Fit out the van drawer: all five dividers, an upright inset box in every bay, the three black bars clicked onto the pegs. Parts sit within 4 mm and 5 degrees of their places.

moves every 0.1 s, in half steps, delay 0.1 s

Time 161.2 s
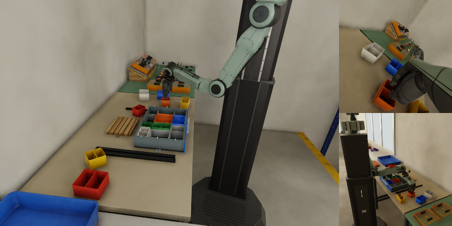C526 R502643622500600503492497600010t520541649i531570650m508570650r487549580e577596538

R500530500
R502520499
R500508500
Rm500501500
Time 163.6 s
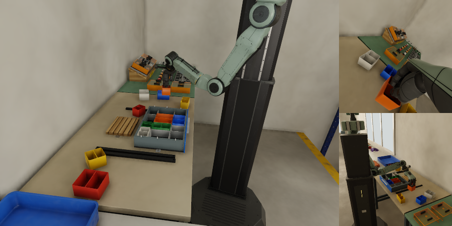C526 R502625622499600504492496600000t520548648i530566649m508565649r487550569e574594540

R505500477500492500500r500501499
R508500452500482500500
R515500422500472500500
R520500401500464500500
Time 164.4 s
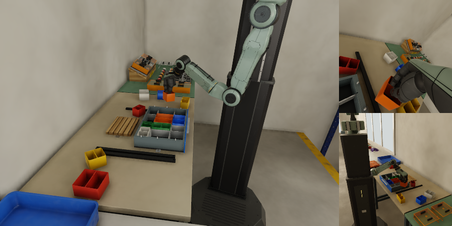C526 R507625590498600505453495588000t520548648i530566649m508565649r487552567e593602524

R524502377498454501500
R523502375498454501500
R521502376498454501500
R522502377498454501500
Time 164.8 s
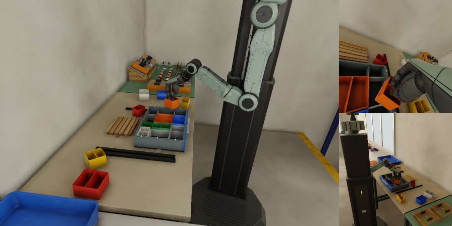C526 R512626562496600504425495566000t520548648i530566649m508565649r487552567e611603513

R522502377497452499500
R521502376497452499500
R521504376496454501500
R521506382496456501500
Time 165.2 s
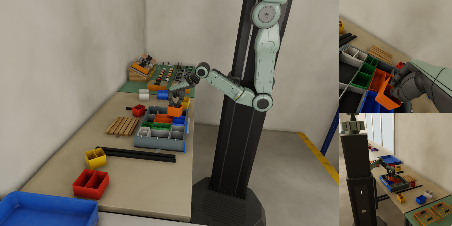C526 R517626535496600503407495536000t520548648i530566649m508565649r487552567e626602510

R516512403498462501500
R510516428497472499500
R508514457496484499500
R503508478496492501500
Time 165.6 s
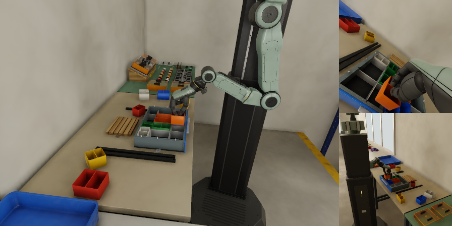C526 R520628516495600502401495512000t520548648i530566649m508565649r487552567e635600513

R500504489498496501500
hold
hold
hold
R495510493510500499500
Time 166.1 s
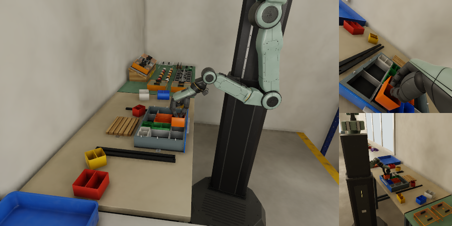C526 R521629514495600501401494510000t520548648i530566649m508565649r487552567e636600514

R494518489518500498500
R495520491515498499500
R499518496
R504514499t501513496
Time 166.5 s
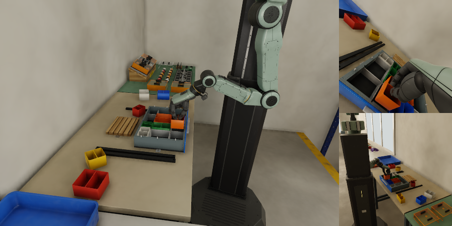C526 R520632513496599510401495509000t520548648i530566649m508565649r487552567e635600517

R507512502
R504512501
R502512499
R501508496
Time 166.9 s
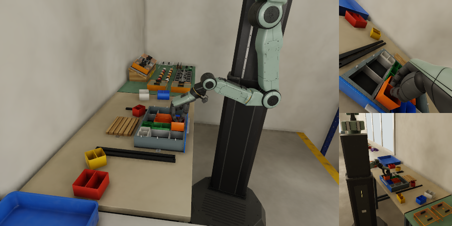C526 R520635513495599510401495509000t520548648i530566649m508565649r487552567e637599517

R498504494
R499508498496500501500
R499512504490500501500
R501516508490500501500
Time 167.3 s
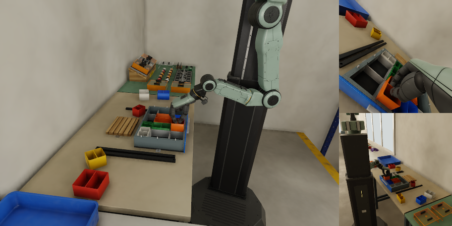C526 R520637512495599509401494509000t519548648i530566650m508565649r487552567e637599517

R500518506492500501500
R501520502
R501522502
R501524502498500501500
